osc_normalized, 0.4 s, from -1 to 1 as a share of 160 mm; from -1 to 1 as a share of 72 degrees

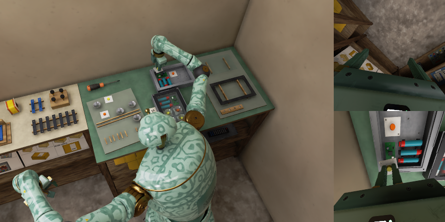R 551 -488 891, 1 0 -100, -90 43 -1, 15. L 525 439 880, -1 -1 -100, -1 100 -1, 110. Base. Camera -64 423 2138, 27 -46 -85, -82 -57 5

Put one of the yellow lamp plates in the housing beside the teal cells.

[-0.567, -0.176, -0.123, -0.001, -0.002, -0.120, 0.84, 0.000, 0.000, 0.000, 0.000, 0.000, 0.000, -1.00, 0.000, 0.000, 0.000]
